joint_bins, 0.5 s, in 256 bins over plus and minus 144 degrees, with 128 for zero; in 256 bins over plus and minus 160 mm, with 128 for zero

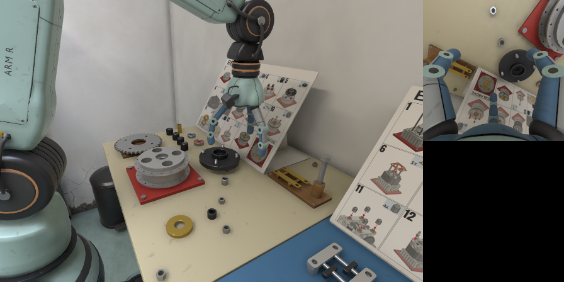R joints 13 -1 104 3 65 -103, 395 -83 119, 0 0 -100, 0 100 0, 125, tips 0 -71 147, 61 35 147, -61 35 147. Torso joints 126. Base. Camera 66 -462 345, 49 76 -42, 84 -54 1

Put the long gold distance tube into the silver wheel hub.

115 128 130 125 126 146 163 128 137 128 114 120 128 142 120 128 128 128 128 128
